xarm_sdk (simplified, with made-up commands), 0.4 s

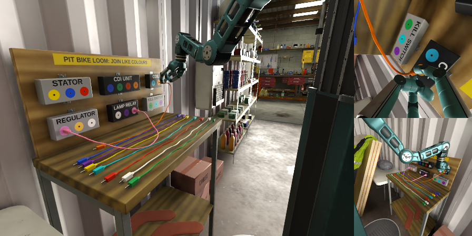R 526 -392 198, 71 -22 -67, 64 -20 74, 21, tips 0 30 105, 9 5 150, -13 8 153. Base. Camera 203 560 267, 25 -93 -27, -97 -25 -2
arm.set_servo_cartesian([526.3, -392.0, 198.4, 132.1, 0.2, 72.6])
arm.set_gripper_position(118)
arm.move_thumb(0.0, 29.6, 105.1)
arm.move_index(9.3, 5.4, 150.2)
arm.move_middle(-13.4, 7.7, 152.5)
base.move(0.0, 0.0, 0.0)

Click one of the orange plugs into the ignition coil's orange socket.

arm.set_servo_cartesian([545.7, -396.7, 196.9, 132.0, 0.2, 72.6])
arm.set_gripper_position(32)
arm.move_thumb(0.0, 29.5, 104.6)
arm.move_index(-3.6, -2.3, 141.9)
arm.move_middle(4.4, -2.6, 142.0)
base.move(-0.1, 0.0, 0.0)
